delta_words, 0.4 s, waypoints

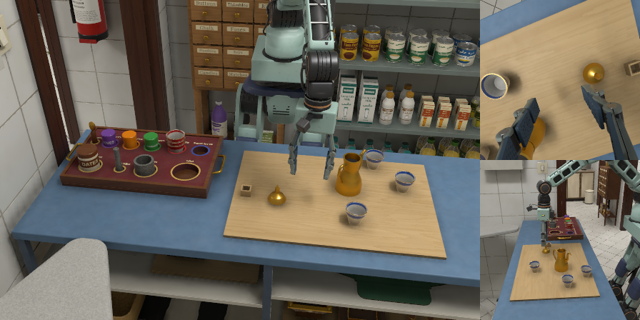R 177 774 1051, -2 100 -3, -97 -1 25, 72. Base. Camera 904, 0 58 82, 100 0 0

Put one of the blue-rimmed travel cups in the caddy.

R right 108 down 34 near 69 tipaway 2 ccw 8 tipright 1 B500500500
